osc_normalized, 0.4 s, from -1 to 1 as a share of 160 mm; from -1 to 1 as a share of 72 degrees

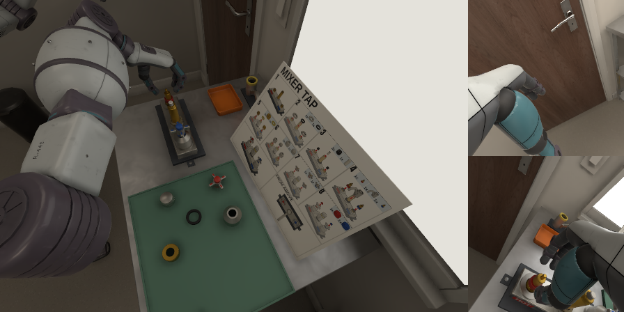R 729 -6 117, 0 0 -100, 100 -4 0, 42, tips 21 27 153, 33 89 154, 9 90 155. L 706 476 204, 0 0 -100, -100 0 0, 119, tips 22 14 152, 30 -130 154, 6 -130 154. Base. Camera 691 -611 618, 23 47 -85, 91 -41 2

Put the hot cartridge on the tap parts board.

[0.004, 0.005, -0.093, 0.004, 0.000, -0.003, 0.28, 0.000, 0.000, 0.000, 0.000, 0.000, 0.000, 0.000, 0.000, 0.000, 0.000, 0.000, 0.000, 0.000, 0.000, 0.000, -1.00, 0.000, 0.000, 0.000, 0.000, 0.000, 0.000, 0.000, 0.000, 0.000, 0.000, 0.000, 0.000]
